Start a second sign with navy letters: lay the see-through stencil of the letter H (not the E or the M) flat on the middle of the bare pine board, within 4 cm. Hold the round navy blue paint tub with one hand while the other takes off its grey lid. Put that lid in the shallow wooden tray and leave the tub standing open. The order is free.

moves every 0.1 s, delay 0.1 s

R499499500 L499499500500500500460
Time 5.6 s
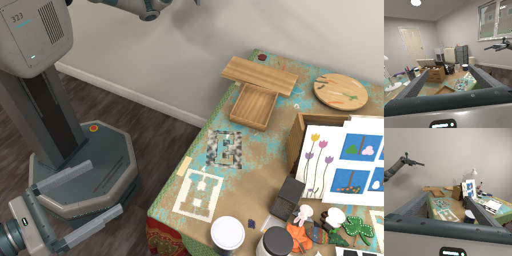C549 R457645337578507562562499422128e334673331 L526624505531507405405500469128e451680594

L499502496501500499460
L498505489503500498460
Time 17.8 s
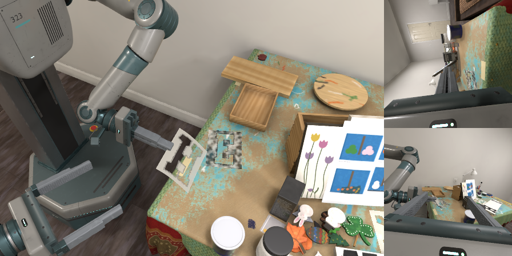C549 R456645337578507562562499422128e334673331 L489677386591518462484598507002e478611453

hold
hold
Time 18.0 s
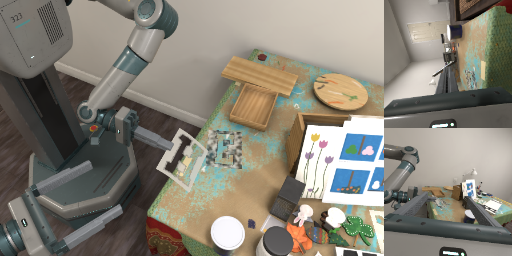C549 R456645337578507562562499422128e334673331 L489677386591518462484598507002e478611453

hold
hold
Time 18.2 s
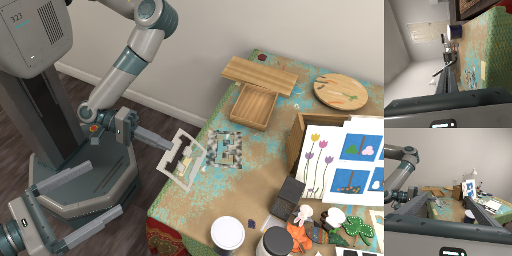C549 R456645337578507562562499422128e334673331 L489678386591518462484598507002e478611453

hold
hold
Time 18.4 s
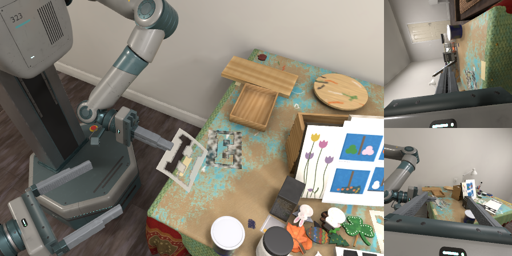C549 R456645337578507562562499422128e334673331 L489678386591518462484598507002e478611453

hold
L505498508500498500500
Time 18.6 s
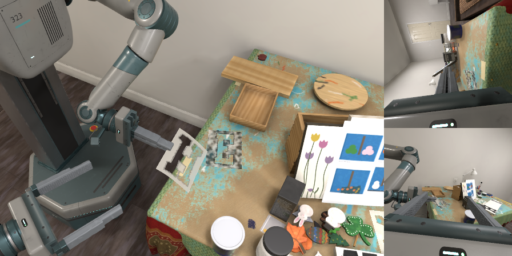C549 R456645337578507562562499422128e334673331 L489678386591518462484598507002e478611453

L512498517500494501500
L524497532500489502500e507488509
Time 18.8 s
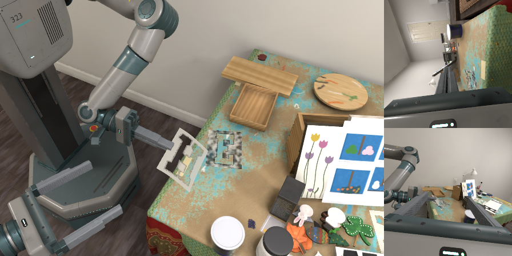C549 R456645337578507562562499422128e334673331 L490677387591518463483598507002e478611453

L535495546500484502500e510483513
L543494557500480503500e511475516
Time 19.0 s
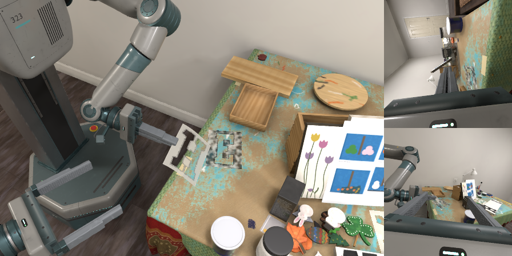C549 R456645337578507562562499422128e334673331 L494677392593519469482598506002e480610455

L546493564500477504500e512474518
L548494567500476504500e514474522
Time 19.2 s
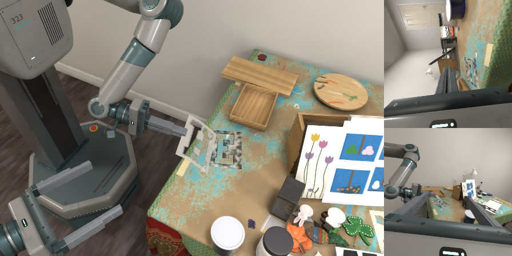C549 R456645337578507562562499422128e334673331 L504676404596521483479598503002e483603459

L548493568501475504500e518480528
L548494568501475505500
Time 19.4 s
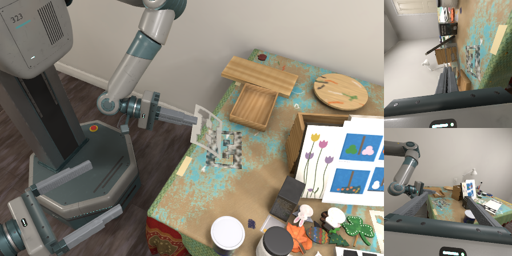C549 R456645337578507562562499422128e334673331 L510675412597523492477597501002e484601461

L548494568500475505500
L548495568499475505500
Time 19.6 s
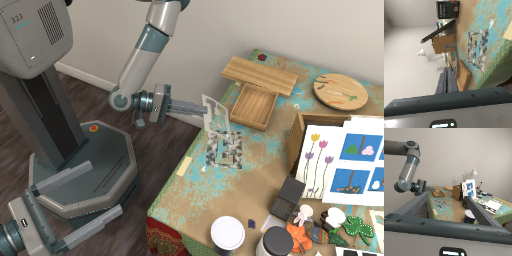C549 R456645337578507562562499422128e334673331 L518675423596526507474597498002e487598466

R500499502500500500482 L547496567498476504500
R504502502500502501500 L546497567497476504500
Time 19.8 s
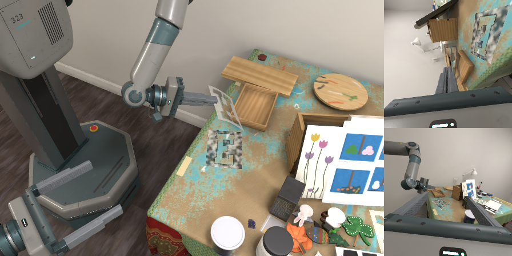C549 R457645337578507562562499422127e334673331 L526674434594529520472596494002e492597474

R511507501499505502500 L546498567497476504500
R522516500499510505500 L546499567497476504500
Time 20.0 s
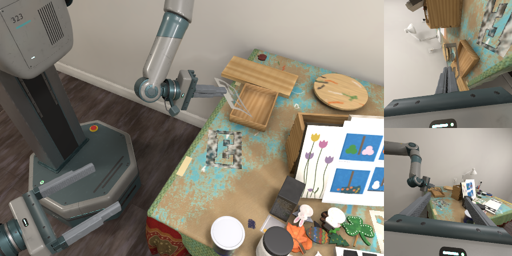C549 R457646337579507561561500421110e334673331 L534674445589531532471595488002e496597482

R532523499498514507500 L545499566496476505500e515500542
R540529499498518509500 L544499566496477505500e513501540
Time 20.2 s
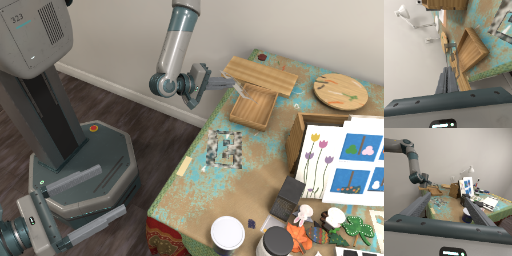C549 R461648337582510557557501418110e334674331 L542674456583534544471594483002e499597490

R544532498498520510500 L544499565496477504500e511502539
R546534498498521510500 L544499565496477504500e510506536
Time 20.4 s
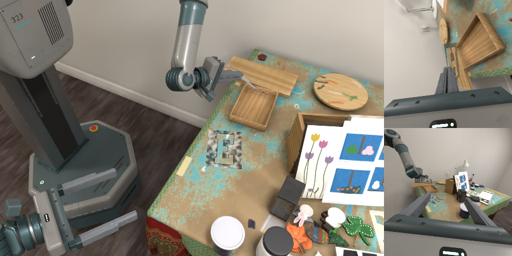C549 R468654337586516548548503412110e335673331 L549674467576537554471593477002e501597497

R546534498497521510500 L543499565496476505500e508507532
R546534498497521511500 L543499564496477505500
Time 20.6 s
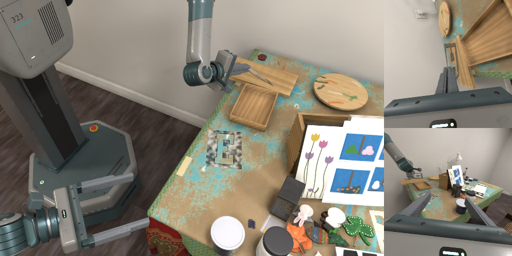C549 R476660336590521537537505407110e336673331 L557674477567540563472592471002e503597503

R545533498497521510500e534509505 L541501561496478504500
R541529498498520509500e544527520 L533505550496482504500
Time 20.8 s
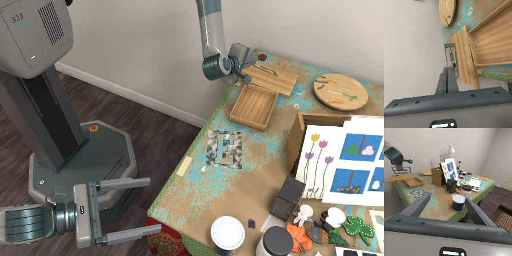C549 R484666335592528526526505404110e340672330 L564674488556544570474590465002e504598508

R537526499498518508500e555549541 L524511537496487503500
R534524498498517508500e565560559 L516517525496491503500
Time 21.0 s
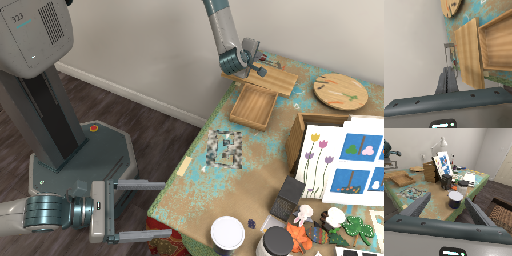C549 R491671335593533516515505401110e346675332 L570675496547546575476589460002e505600512

R534527497498517508500e573560571 L509526515495495503500
R535529496499519509500e576550577 L504535508494497503500
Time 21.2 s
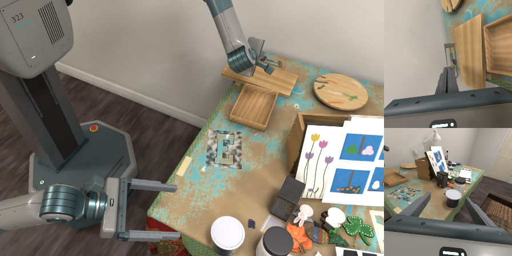C549 R496675335593537507507504400110e355684340 L572678500542549576476587457002e506603513

R536531496499520510500e576537577 L501541503494499503500
R536531497498520510500e573524574 L499543500493499503500
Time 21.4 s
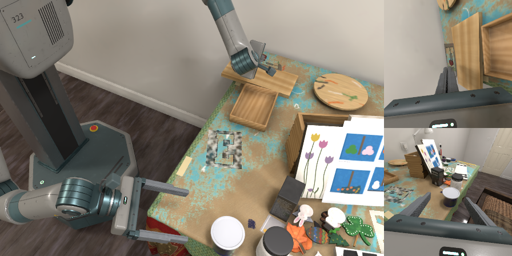C549 R502680334591541498496503400110e367694352 L573684501540552575475585454002e506606514

R531527499498517509500e560514561 L498540498494500503500
R523521500499513507500e545506546 L497536497494500503500
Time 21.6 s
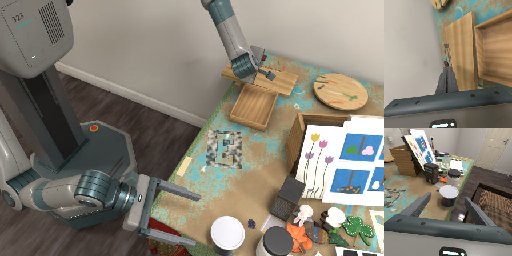C549 R509685333588546488486502401110e379699364 L573691501539556574474583451002e506610514

R513511500e528502528 L496530496495501502500
R505505500 L496525496496500502500
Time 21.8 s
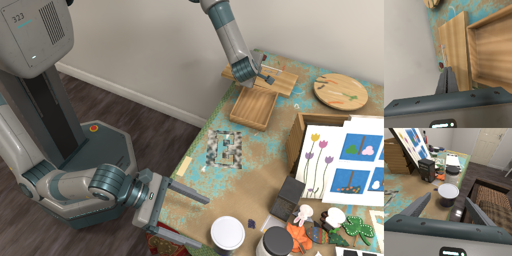C549 R513688333585549482479501402110e387700372 L573698500538558572473581448002e506614513

R501502500500502501500 L497519497
L498514498498500501500
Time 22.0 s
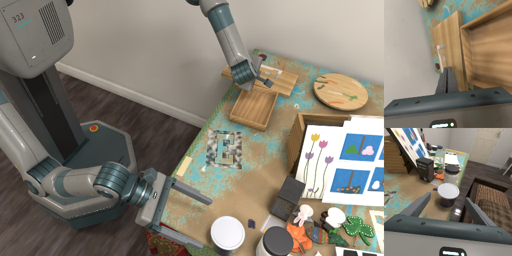C549 R513689333584550480477500403110e390700376 L572703500537561571472580447002e506617513

hold
hold
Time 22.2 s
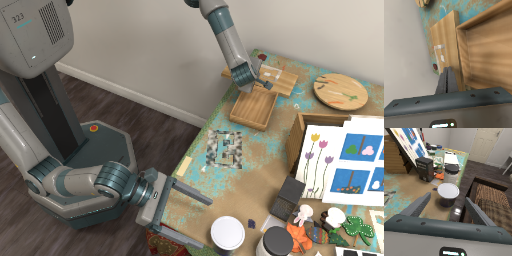C549 R514690333584550480477500403110e390700376 L572704499537561570471579446002e506618513

hold
hold
hold
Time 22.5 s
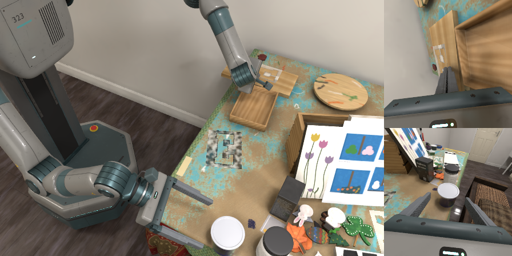C549 R514690333584550480476500403110e390700376 L572705499537561570471579446002e506619513

hold
R498498500 L498499500
L498499499
hold
R498498500
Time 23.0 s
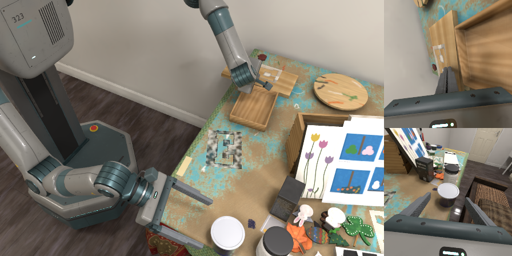C549 R513689333584550480476500403110e390700376 L572705499537561570471579446002e506619513

hold
hold
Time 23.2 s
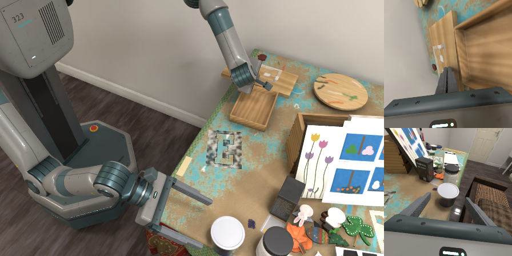C549 R513689333584550480476500403110e390700376 L572705499537561570471579446002e506619513

hold
R504504499e508500508 L499497500500500500517
R509510497e514500517 L499494500
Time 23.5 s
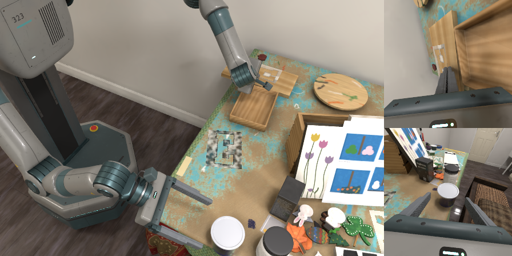C549 R513689333584550480476500403110e390700376 L572705499537561570471579446002e506619513

R518521495e523499527 L499493500
R526530494e530496532 L499493501
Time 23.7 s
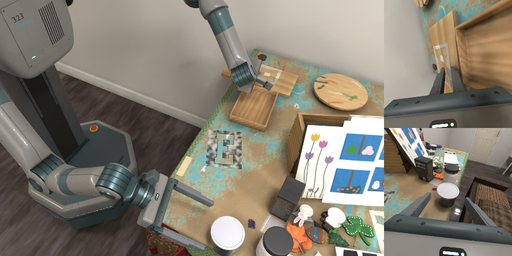C549 R516692332584550480477500403110e394701380 L572704499537561570471579446019e506618513

R531535493e534492534
R533534493e536488531 L499496500
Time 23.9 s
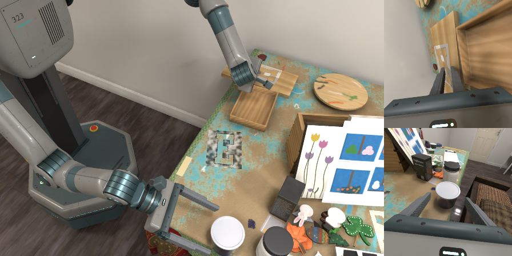C549 R520697331584550480477501403110e396700383 L572703499537561570471579446019e506618513

R530529494e534485525 L497495497
R526522495e530484518 L495491493
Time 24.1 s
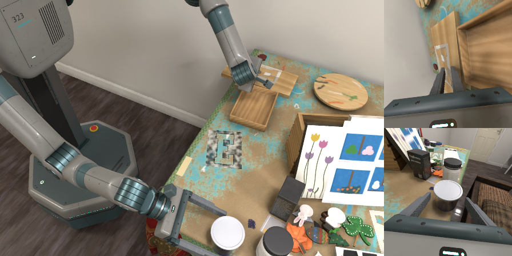C549 R525702330584550480477501403110e402699388 L572703499537561570471579446019e506617513

R519514496e522486510 L491483486
R513508497499501500460 L488475480
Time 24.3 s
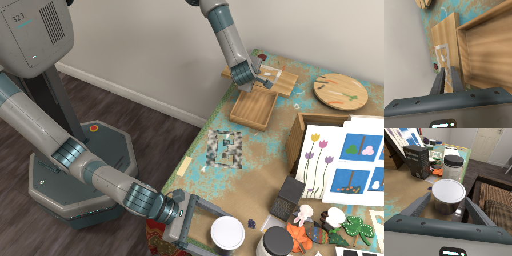C549 R530706329584550480477501403110e407696392 L571701498537561570471579446019e506617513

R507504499499501500460 L486465476
R503501499500500500460 L485459475
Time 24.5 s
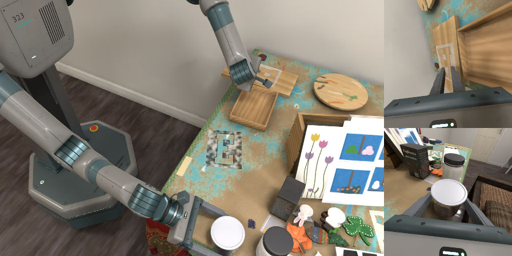C549 R532708329584550480477500403087e409695393 L570697494537562570471579446019e506614512

R500500499500500500490 L487460479
R499500499500500500490 L490469485
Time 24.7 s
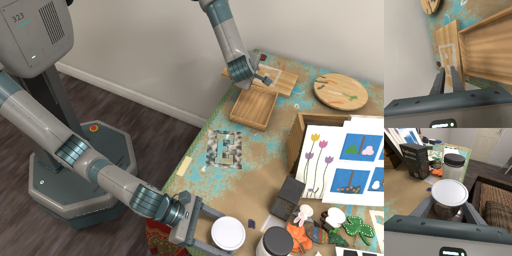C549 R532708329584550480477500403081e410694393 L567690490537561570471579446019e506610510

R499500500500500500490 L494481491
L497490496
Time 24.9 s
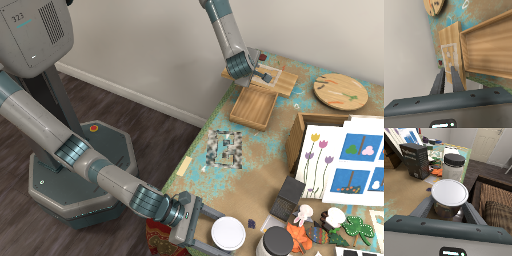C549 R532708328584550480477500403081e410694393 L566686488537562570471579446019e505607509

hold
hold
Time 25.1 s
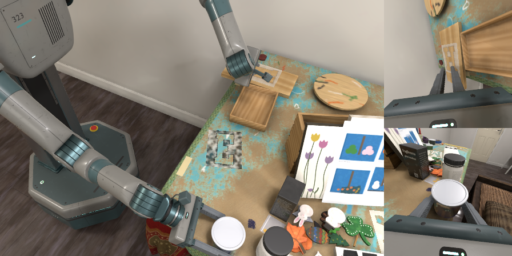C549 R532708328584550480477500403081e410694393 L566684487537562570471579446019e505606509

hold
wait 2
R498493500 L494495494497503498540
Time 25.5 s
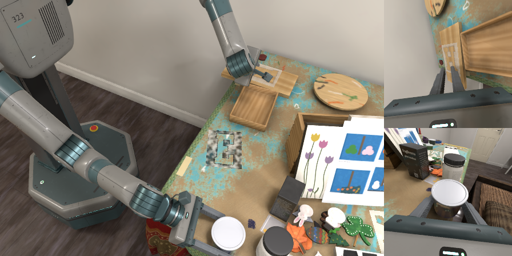C549 R532708328584550480477500403081e410694393 L565684487537561570471579446019e505606509

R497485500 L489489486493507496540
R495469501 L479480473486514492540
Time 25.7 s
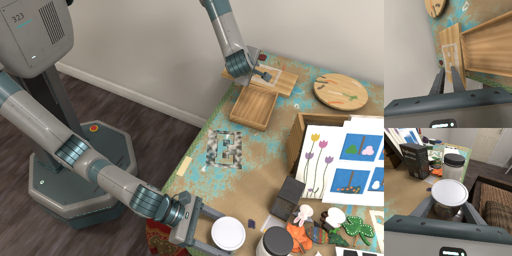C549 R532708328584550480477500403081e410694393 L565684486539562568471578445036e505605509

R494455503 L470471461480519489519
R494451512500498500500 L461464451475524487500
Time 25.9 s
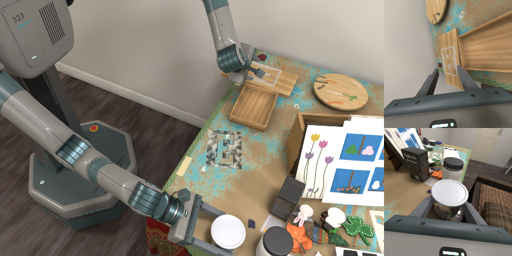C549 R532702328584550480477500403082e411694393 L562681481547565559470575441070e505601513

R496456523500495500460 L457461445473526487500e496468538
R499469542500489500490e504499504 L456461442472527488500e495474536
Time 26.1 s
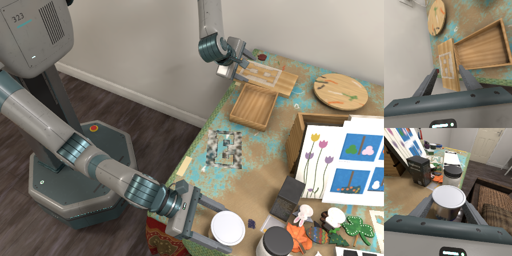C549 R531694330585550481478500403084e412692393 L555675473560568542467569436070e505595520

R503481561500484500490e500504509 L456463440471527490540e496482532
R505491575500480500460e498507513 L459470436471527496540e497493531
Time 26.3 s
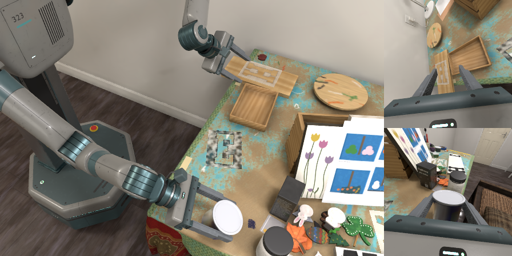C549 R531689340586550488486500401084e413693395 L547667461571568516459559430100e504589529

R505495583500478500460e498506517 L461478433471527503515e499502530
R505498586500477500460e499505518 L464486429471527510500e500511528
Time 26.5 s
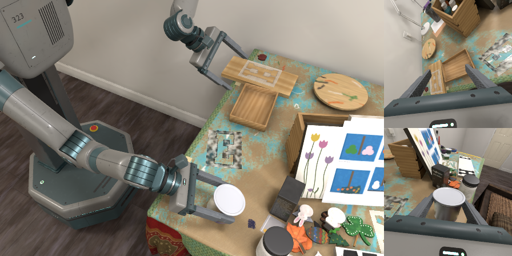C549 R532688354586550498498500400085e412694398 L540663450572569493448547428115e504588534

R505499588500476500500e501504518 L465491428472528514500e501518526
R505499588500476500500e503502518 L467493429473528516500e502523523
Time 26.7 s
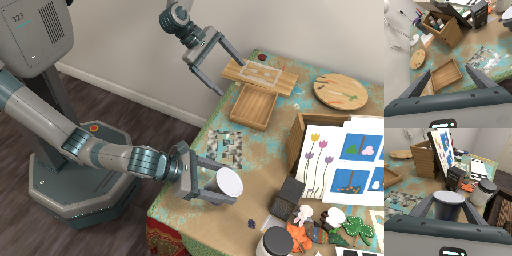C549 R533688364586550507508500400083e412694400 L536662441567571477438536430115e504589536

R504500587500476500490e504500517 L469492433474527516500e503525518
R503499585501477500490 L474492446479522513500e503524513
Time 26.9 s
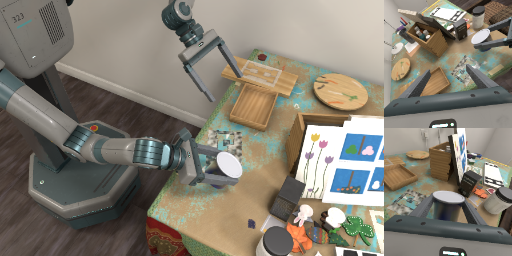C549 R534688379584550518521500402082e412695403 L531661429555572457425519437115e504592540

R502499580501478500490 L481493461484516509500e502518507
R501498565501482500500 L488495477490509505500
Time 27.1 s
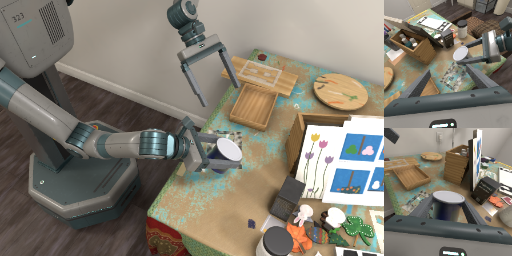C549 R535688393581551529534500406082e413695406 L526660421543570443417506445115e504595542

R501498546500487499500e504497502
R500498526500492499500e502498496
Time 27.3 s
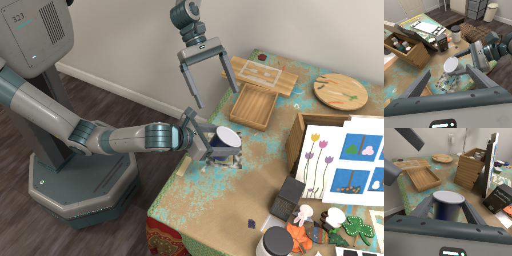C549 R535688404578550537543500410082e414695409 L525659417539567437414501449115e504597543

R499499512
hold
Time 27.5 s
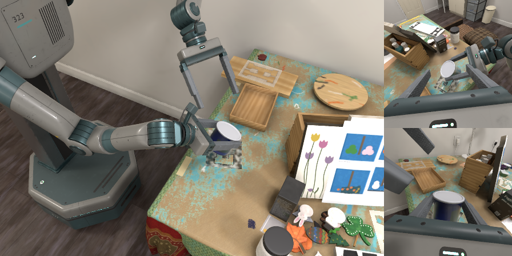C549 R535688408577550540547500412082e414695409 L524659417538567436414500449115e504598543

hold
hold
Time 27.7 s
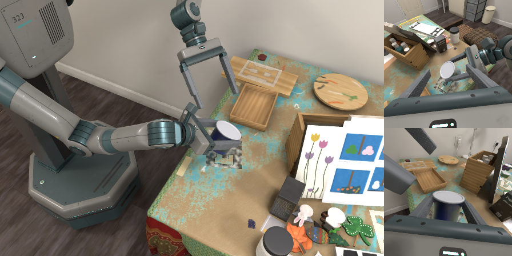C549 R535688409576550541547500412082e414695409 L525659417538567436414500449115e504598543

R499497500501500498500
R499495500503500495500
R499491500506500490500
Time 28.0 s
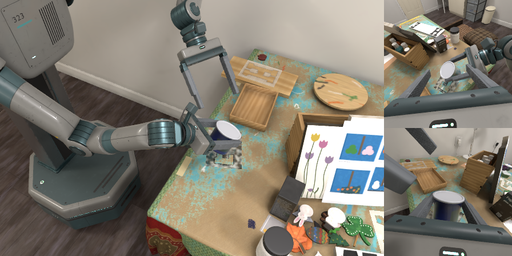C549 R535688409577550541547500412082e414695409 L525659417538567436414500449115e504598543

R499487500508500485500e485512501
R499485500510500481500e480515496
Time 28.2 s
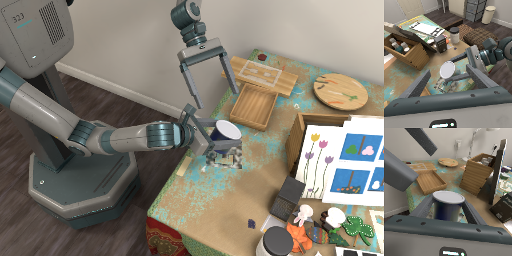C549 R536687409579545542548500412082e413696409 L525659417538567436414500449115e504598543

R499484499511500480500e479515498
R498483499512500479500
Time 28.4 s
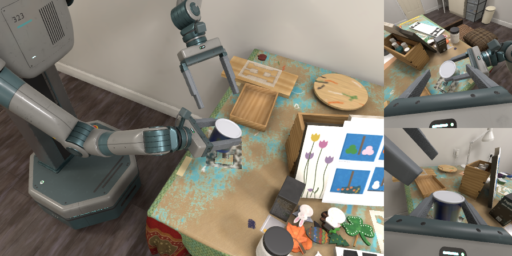C549 R536685409582535545548500412082e410698409 L525659417538567436414500449115e504598543

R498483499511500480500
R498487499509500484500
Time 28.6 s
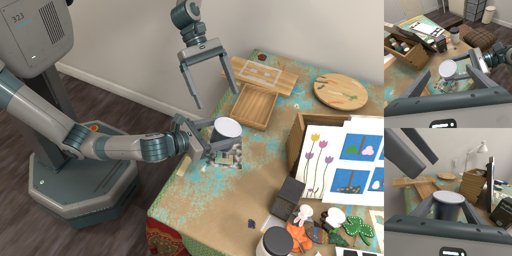C549 R536682409586522547548500412082e406701410 L525659417538567436414500449115e504598543

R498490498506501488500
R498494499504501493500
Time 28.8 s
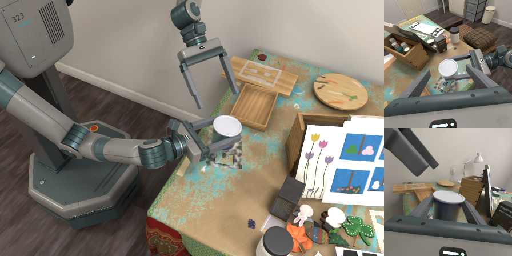C549 R535680409587510548548500412082e405702411 L525659417538567436414500449115e504598543

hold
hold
